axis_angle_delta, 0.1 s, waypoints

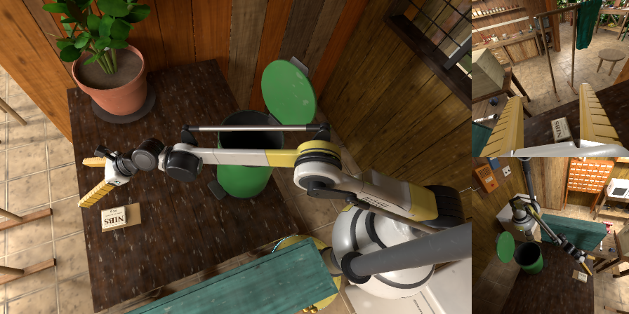R 492 878 373, 17 84 -52, 98 -21 0, 111. Camera 49 612 1157, 42 -23 -88, -36 -93 7

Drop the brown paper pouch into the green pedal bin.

position: 0.0 0.0 -3.0
